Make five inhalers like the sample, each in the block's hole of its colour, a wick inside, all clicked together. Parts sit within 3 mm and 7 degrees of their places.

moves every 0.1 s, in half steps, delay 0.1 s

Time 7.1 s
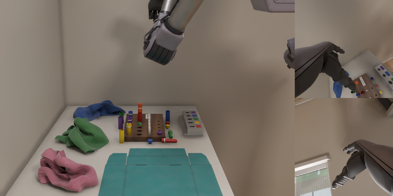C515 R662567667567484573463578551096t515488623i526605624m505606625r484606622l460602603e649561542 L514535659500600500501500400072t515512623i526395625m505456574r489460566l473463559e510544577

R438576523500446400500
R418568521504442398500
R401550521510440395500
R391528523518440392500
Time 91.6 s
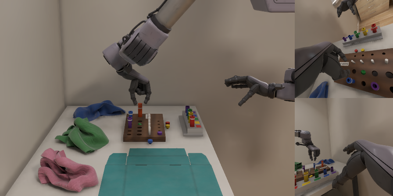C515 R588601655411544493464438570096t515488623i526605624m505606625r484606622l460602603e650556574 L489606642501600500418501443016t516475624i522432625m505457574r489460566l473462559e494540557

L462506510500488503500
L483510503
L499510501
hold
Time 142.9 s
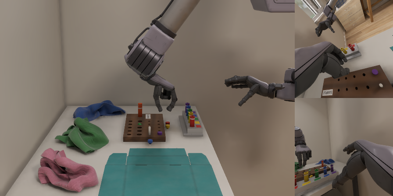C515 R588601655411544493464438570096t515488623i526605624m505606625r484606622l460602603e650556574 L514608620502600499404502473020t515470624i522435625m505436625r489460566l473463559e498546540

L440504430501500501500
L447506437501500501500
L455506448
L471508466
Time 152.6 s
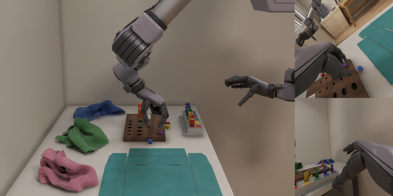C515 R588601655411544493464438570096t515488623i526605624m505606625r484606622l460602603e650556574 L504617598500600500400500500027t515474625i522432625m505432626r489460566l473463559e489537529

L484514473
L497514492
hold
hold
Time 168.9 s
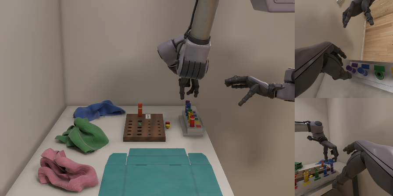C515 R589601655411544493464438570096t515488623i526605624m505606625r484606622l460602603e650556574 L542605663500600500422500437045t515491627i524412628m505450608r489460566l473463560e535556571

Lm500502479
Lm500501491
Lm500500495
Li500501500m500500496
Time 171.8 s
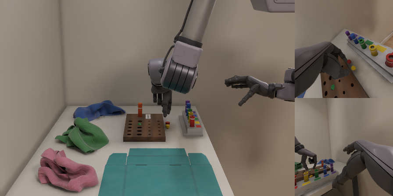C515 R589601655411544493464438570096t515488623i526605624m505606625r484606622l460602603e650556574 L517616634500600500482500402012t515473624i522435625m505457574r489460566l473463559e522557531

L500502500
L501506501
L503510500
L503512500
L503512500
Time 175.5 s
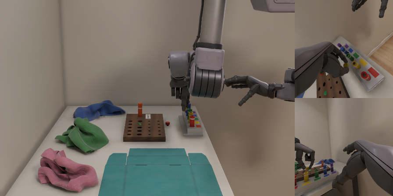C515 R589601655411544493464438570096t515488623i526605624m505606625r484606622l460602603e650556574 L535609630500600500482500402003t515467624i522440625m505456565r488459558l473461552e541560527

L525498494
L511510497
L501512499
hold
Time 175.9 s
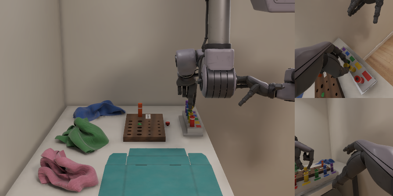C515 R589601655411544493464438570096t515488623i526605624m505606625r484606622l460602603e650556574 L541607629500600500482500402004t515467624i522440625m505456564r488458557l472461552e549561526

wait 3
L500502500
L500506500
L500510500
L500512500
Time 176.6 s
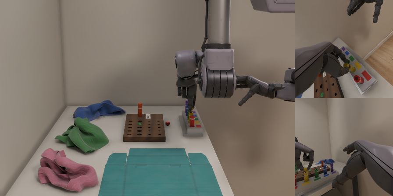C515 R589601655411544493464438570096t515488623i526605624m505606625r484606622l460602603e650556574 L541608629500600500482500402004t515467624i522440625m505456564r488458557l472461552e549561526

L500512500
hold
L501502499500498500500
hold
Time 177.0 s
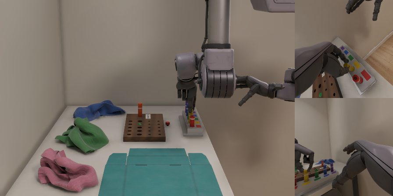C515 R589601655411544493464438570096t515488623i526605624m505606625r484606622l460602603e650556574 L541610629500600500482500402004t515467624i522440625m505456564r488458557l472461552e549561526

L500500500
hold
Lt502495499i500506498
Lt501498499i500502499
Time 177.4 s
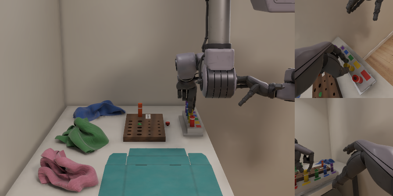C515 R589601655411544493464438570096t515488623i526605624m505606625r484606622l460602603e650556574 L541610628500600500482500402004t515467624i522440625m505456564r488458557l472461552e549561526

Lt500501500i500499500
hold
Li500499500
Lt500501500i500499500
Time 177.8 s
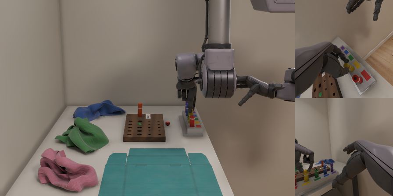C515 R589601655411544493464438570096t515488623i526605624m505606625r484606622l460602603e650556574 L541610628500600500482500402006t515468624i522439626m505456564r488458557l472461552e549561526

Lt500502500i500498500
Li500499500
Lt500501500i500499500m500501503r500501503l500501503
L500490500t500504500i500496500m500500506r500501505l500501505
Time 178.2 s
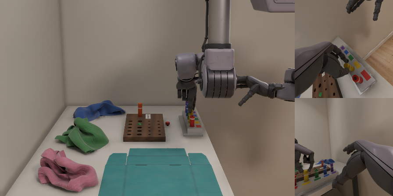C515 R589601655411544493464438570096t515488623i526605624m505606625r484606622l460602603e650556574 L541610628500600500482500402008t515470624i522437626m505456564r488458557l472461552e549561526

L497476500m500500506r500501506l500502505
L480484512500496500500m500500506r500501505l500501504
L458502526500492500500
L440520536500488500500r500500502l500500502
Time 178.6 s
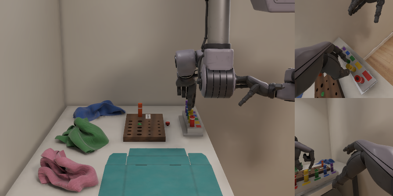C515 R589601655411544493464438570096t515488623i526605624m505606625r484606622l460602603e650556574 L540607629500600500483500401014t515473624i522433626m505456572r489460564l473463557e548561527

L430528543501486501500m500500501r500500501
L430534543501484501500
L430534543501484501500
L441532538500488500500
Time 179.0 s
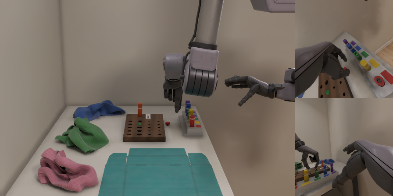C515 R589601655411544493464438570096t515488623i526605624m505606625r484606622l460602603e650556574 L527613637500600500493500400014t515474624i522433626m505457574r489460566l473463559e536561534

L457526527500492500500
L478520514
L493516504
L500510497
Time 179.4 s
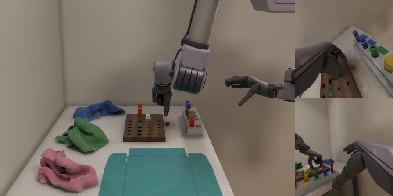C515 R588601655411544493464438570096t515488623i526605624m505606625r484606622l460602603e650556574 L517618643500600500499500400014t515474624i522433626m505457574r489460566l473463559e530560540

L501504499501498501500
hold
hold
L507516501
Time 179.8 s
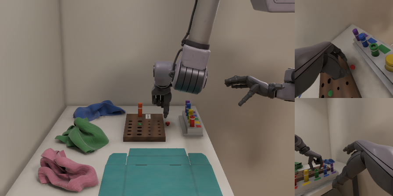C515 R589601655411544493464438570096t515488623i526605624m505606625r484606622l460602603e650556574 L517620643500600501500501400014t515474624i522433626m505457574r489460566l473463559e531560540

L513532501497502500500
L511538500
L503532500500500500500t501499500i500502500
L499524499t501496500i500505500
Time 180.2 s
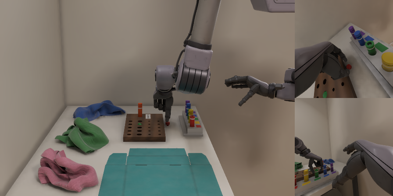C515 R589601655411544493464438570096t515488623i526605624m505606625r484606622l460602603e650556574 L519625643500600499499499400014t515474624i522433626m505457574r489460566l473463559e533561542

L500516500
L500508500t500497500i500505500
L499504501t500497500i500505500
Li500505500
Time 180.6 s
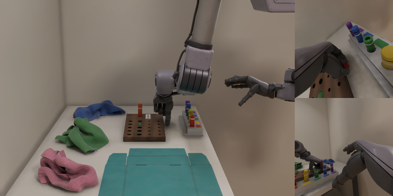C515 R589601655411544493464438570096t515488623i526605624m505606625r484606622l460602603e650556574 L519628643500600500499500400008t515470624i522438626m505457574r489460566l473463559e534561543

Lt500501500i500501499
Lt500497499i500505498m500500499r500500499l500500499
Lt500494499m500500497r500500497l500500497
L500498500
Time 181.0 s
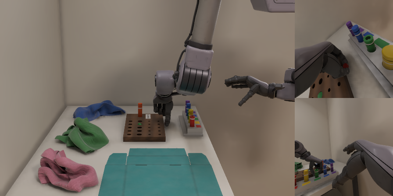C515 R589601655411544493464438570096t515488623i526605624m505606625r484606622l460602603e650556574 L519629643500600500499500400006t515470624i521441625m505457574r489460566l473463559e534561543

L500484500t501494499i500505499m500500497r500500497l500500497
L503468497i499506498m500500497r500500497l500500498
L508452489500502500500t501494498i499507498m500500497l500500498
L519442477500506500500t502493498m500500497r500500497l500499498
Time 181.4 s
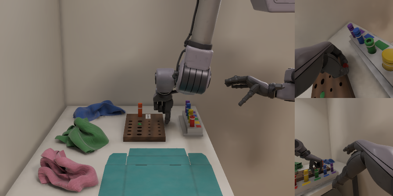C515 R589601655411544493464438570096t515488623i526605624m505606625r484606622l460602603e650556574 L519626643500600500500500400004t514468624i521441625m505456570r489460562l473463555e533561542

L535442461500508500500m500500497r500499498
L546446447500510500500r500499498l500499499
L554454438499512499500i499507498m500499498r500499499l500499499
L554458436499512499500
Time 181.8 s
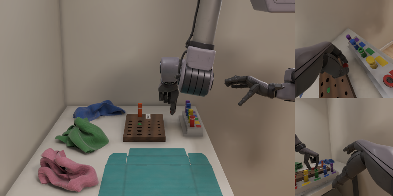C515 R588600655411544493464438569096t515488623i526605624m505606625r484606622l460602603e650556574 L524615638499600500496500400004t515468624i521441626m505456566r488459559l473462554e535560532

L556466434500512500500
L556474434500514500500
L546490447499512499500
L532502464499508499500
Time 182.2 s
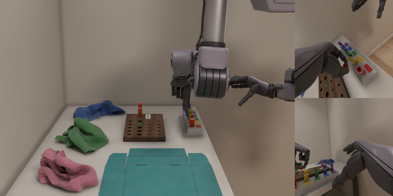C515 R589601655411544493464438570096t515488623i526605624m505606625r484606622l460602603e650556574 L537606622499600500485500401005t515468624i521442626m505455565r488459558l472461553e544559519

L518510481
L507514493
hold
L499504501
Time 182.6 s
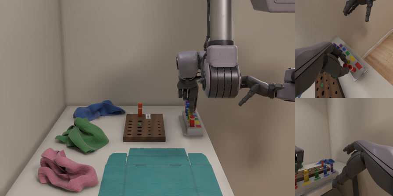C515 R589601655411544493464438570096t515488623i526605624m505606625r484606622l460602603e650556574 L541608617499600500482500402005t515468624i521442626m505455565r488459558l472461553e549558515

hold
hold
hold
L503502500
L506504500
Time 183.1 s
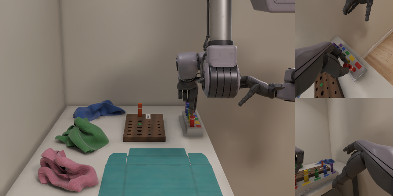C515 R589601655411544493464438570096t515488623i526605624m505606625r484606622l460602603e650556574 L541608617500600500482500402005t515468624i521442626m505455565r488459558l472461553e549558515

L504506501
L501506501
L500508500
L500510500
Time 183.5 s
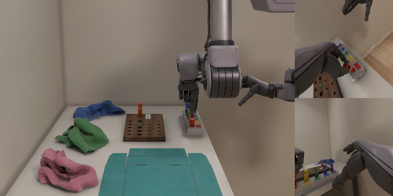C515 R589601655411544493464438570096t515488623i526605624m505606625r484606622l460602603e650556574 L542609618500600500482500402005t515468624i521442626m505455565r488459558l472461553e550558515

L500510500
hold
L500502500
hold
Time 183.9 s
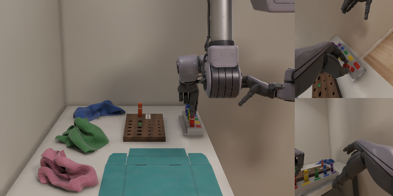C515 R589601655411544493464438570096t515488623i526605624m505606625r484606622l460602603e650556574 L542611618500600500482500402005t515468624i521442626m505455565r488459558l472461553e550558515

hold
Lt501496499i500504498
Lt500499500i500501500
Lt500501500i500499500
hold
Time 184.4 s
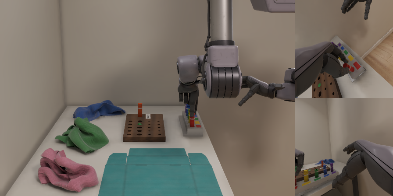C515 R589601655411544493464438570096t515488623i526605624m505606625r484606622l460602603e650556574 L542611618500600500482500402005t515468624i522441626m505455565r488459558l472461553e550558515

Lt500501500i500499500
Lt500501500i500499500
Lt500503500i500498500
Li500498500
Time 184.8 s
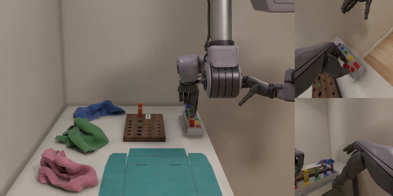C515 R589601655411544493464438570096t515488623i526605624m505606625r484606622l460602603e650556574 L542611618500600500482500402007t515470624i522439626m505455565r488459558l472461553e550558515

Lt500501500i500497500m500501504r500501504l500501503
Lm500501507r500501505l500501504
L500492500t500501500i500497500m500501507r500501506l500501505
L500470500t500502500i500496500m500500505l500501504
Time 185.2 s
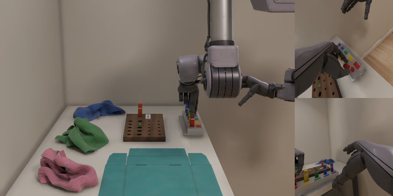C515 R589601655411544493464438570096t515488623i526605624m505606625r484606622l460602603e650556574 L542611618500600500482500402010t515472624i522436626m505456569r489460561l473462555e550558515

L500460500r500500503
L500472500
Lm500500501
hold
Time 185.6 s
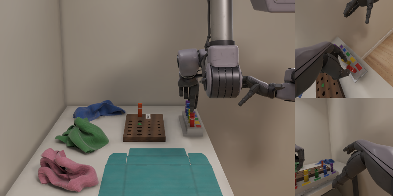C515 R589601655411544493464438570096t515488623i526605624m505606625r484606622l460602603e650556574 L542605618500600500482500402014t515474624i522433626m505457574r489460566l473463559e550558515

hold
Lt500501500i500499500
Lt500507502i501492502
Lt500520502i502479502
Lt501530500i503469499
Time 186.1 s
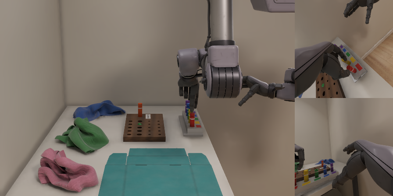C515 R589601655411544493464438570096t515488623i526605624m505606625r484606622l460602603e650556574 L542605618500600500482500402022t514479625i523427627m505457574r489460566l473463559e550558515

Lt501529497i503473497
Lt501519497
Lt500509498
hold
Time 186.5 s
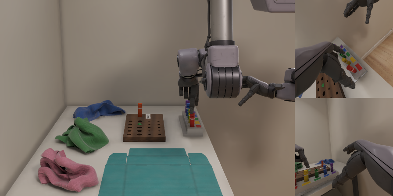C515 R589601655411544493464438570096t515488623i526605624m505606625r484606622l460602603e650556574 L542605618500600500482500402070t515512623i526396625m505457574r489460566l473463559e550558515

hold
L482500504t500498501i500505501
L462502510t500494501i499508501
L441504518500498500500t500491501i499510500
L432508521t500489501i499510500
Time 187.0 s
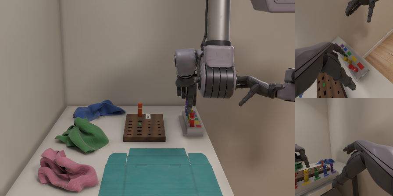C515 R589601655411544493464438570096t515488623i526605624m505606625r484606622l460602603e651556574 L538605618500600500482500402066t515510624i525401626m505457574r489460566l473463559e545558516

L428512522500498500500t500489501i499510495
L425512522500498500500i499510490
L427512521501496499500t500496496i500510487
L427512521t500494491i500509489
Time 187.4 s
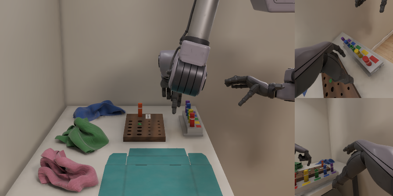C515 R588601655411544493464438570096t515488623i526605624m505606625r484606622l460602603e650556574 L524607623500600499483499401045t515497625i524416620m505457574r489460566l473463559e525555519

L427514521t500492488i499509494
L425514522501498501500t500491487i499509498
L425514522501496501500t500491491i500505499
L430516521t500490496i500504500
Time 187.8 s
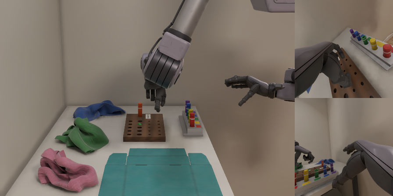C515 R589601655411544493464438570096t515488623i526605624m505606625r484606622l460602603e650556574 L509610627500600500485500401029t516487613i523428610m505457574r489460566l473463559e509550524

L432516521500498500500t500495500i500501500
L434514519500498500500t500499499i500505499m500500498r500500499l500500499
L446514515t500501499i500501500m500499500r500501500l500500501
L461512512t500497499m500500501r500500501l500500501
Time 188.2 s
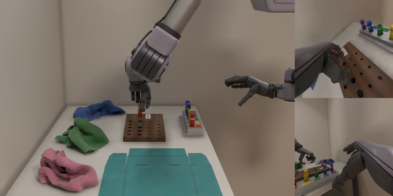C515 R589601655411544493464438570096t515488623i526605624m505606625r484606622l460602603e650556574 L494613632501600500487500401019t516479609i523432609m505457574r489460566l473463559e501546530

L479514507t500499500i500499500m500500501r500500501
L492512503t500497500i500503499m500500499r500499498l500500498
L501510499i500499500m500500499r500500499l500500499
Li500501500
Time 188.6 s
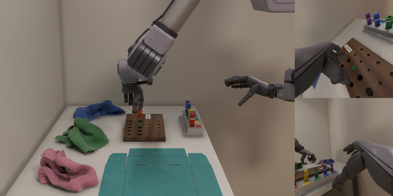C515 R588601655411544493464438570096t515488623i526605624m505606625r484606622l460602603e650556574 L489616633501600500487500401017t516477608i523434609m505456574r489460566l473463559e499546533

Lt500498500i500498501m500500501r500500501l500500501
hold
L500502500500498500500i500501500
L503514500500494500500t500499500
L507526501500490500500t500496499i500504498m500500497r500500498l500499498
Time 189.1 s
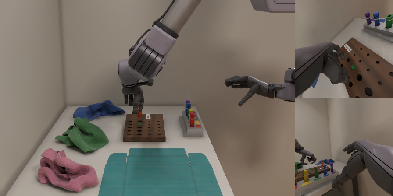C515 R589601655411544493464438570096t515488623i526605624m505606625r484606622l460602603e650556574 L489617633500600500488500401015t516475608i523433610m505456574r489460566l473463559e500546533

L513534501500488500500t500499500i500501500m500501500r500501500l500499500
L510534501500490500500i500499501m500500501r500500501l500500501
L506534500499494501500r500500501
L503530500
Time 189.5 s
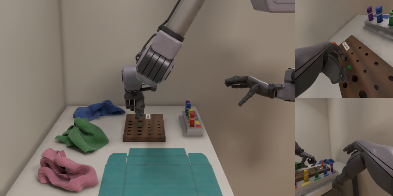C515 R589601655411544493464438570096t515488623i526605624m505606625r484606622l460602603e650556574 L491623633501600500495500400012t516473608i523435609m505457574r489460566l473462559e506550534

L500522500
L500514500
L497508500
hold
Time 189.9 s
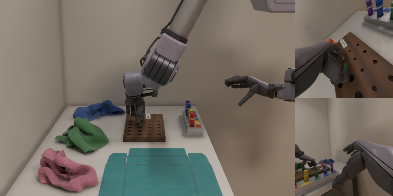C515 R589601655411544493464438570096t515488623i526605624m505606625r484606622l460602603e650556574 L491628633500600499496499400013t516473608i523434610m505456575r489460566l473462560e509552536

L500500500
hold
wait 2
L500502500
hold
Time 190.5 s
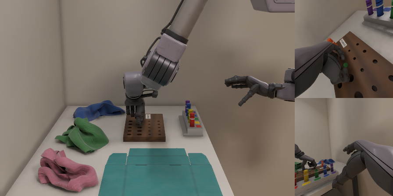C515 R589601655411544493464438570096t515488623i526605624m505606625r484606622l460602603e650556574 L491628633500600500496500400013t516473608i523434610m505456575r489460566l473462560e509552536

L500502500
L500502500
L500504500
L500504500
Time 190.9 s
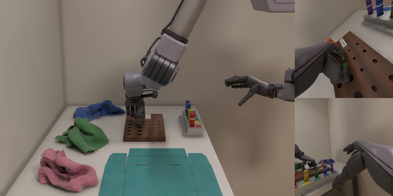C515 R589601655411544493464438570096t515488623i526605624m505606625r484606622l460602603e650556574 L491628633500600500496500400013t516473608i523434610m505456575r489460566l473462560e509552536

Lt500496500i500504500
Lt500494500i500505500
Li500505500
Li500505500
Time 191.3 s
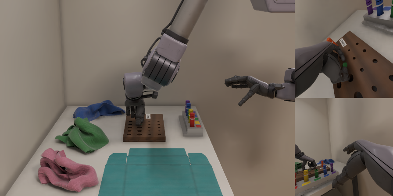C515 R589601655411544493464438570096t515488623i526605624m505606625r484606622l460602603e650556574 L491629633500600500496500400008t516470608i522437610m505456575r489460566l473462560e510552537

Li500505500
Lt500501500i500505500
Li500501499
Lt500497498i500502498m500500498r500500498l500500498
